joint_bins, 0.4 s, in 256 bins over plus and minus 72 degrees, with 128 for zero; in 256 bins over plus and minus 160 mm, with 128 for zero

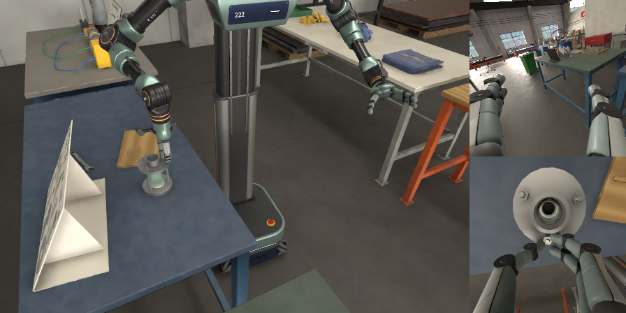R joints -25 52 112 46 -79 -161, 311 -416 127, 0 0 -100, -100 2 0, 6, tips 0 -13 146, 12 12 146, -12 10 146. L joints -31 47 95 4 30 110, 467 380 248, 91 -40 -7, -41 -87 -28, 126, tips 0 75 145, 12 -74 147, -12 -74 147. Torso joints 933. Base. Camera 1243 -519 808, -75 29 -60, 36 93 0

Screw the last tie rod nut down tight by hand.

130 127 126 128 127 213 0 128 133 127 128 122 128 128 128 128 128 128 128 128 128 128 255 128 128 128 128 128 128 128 128 128 128 128 128 128
